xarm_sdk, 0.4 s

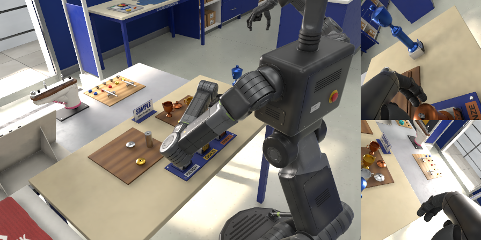R 519 -398 376, 1 0 -100, 71 71 0, 69, tips 15 5 124, 23 89 126, 7 88 126, -10 40 66, -21 39 60. L 336 61 118, 2 1 -100, -50 87 0, 47, tips 16 -16 125, 24 -78 126, 7 -77 125, -10 -42 57, -22 -41 52. Base. Camera -517 865 926, 67 -47 -58, -60 -80 -6
right.set_servo_cartesian([519.4, -397.9, 375.9, 179.9, 0.3, 134.9])
right.set_gripper_position(611)
right.move_thumb(14.8, 4.6, 124.3)
right.move_index(23.5, 88.7, 125.6)
right.move_middle(6.6, 88.5, 125.5)
right.move_ring(-9.7, 40.5, 65.6)
right.move_little(-21.4, 38.7, 59.9)
left.set_servo_cartesian([335.8, 61.5, 118.5, -179.9, 1.1, -150.1])
left.set_gripper_position(414)
left.move_thumb(15.7, -15.7, 124.7)
left.move_index(23.9, -77.5, 125.6)
left.move_middle(6.7, -77.4, 125.4)
left.move_ring(-10.0, -42.0, 57.4)
left.move_little(-22.4, -41.1, 51.6)
base.move(0.0, 0.0, 0.0)

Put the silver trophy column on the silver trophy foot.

right.set_servo_cartesian([519.5, -398.0, 375.8, 179.9, 0.3, 134.9])
right.set_gripper_position(612)
right.move_thumb(14.8, 4.2, 124.4)
right.move_index(23.5, 88.6, 125.6)
right.move_middle(6.6, 88.3, 125.5)
right.move_ring(-9.7, 40.5, 65.5)
right.move_little(-21.2, 38.7, 59.9)
left.set_servo_cartesian([336.1, 61.6, 120.1, -179.9, 1.1, -150.1])
left.set_gripper_position(446)
left.move_thumb(14.7, -13.9, 124.7)
left.move_index(23.9, -80.1, 125.5)
left.move_middle(6.7, -79.5, 125.3)
left.move_ring(-10.0, -40.3, 63.6)
left.move_little(-21.4, -39.7, 57.6)
base.move(0.0, 0.1, 0.0)
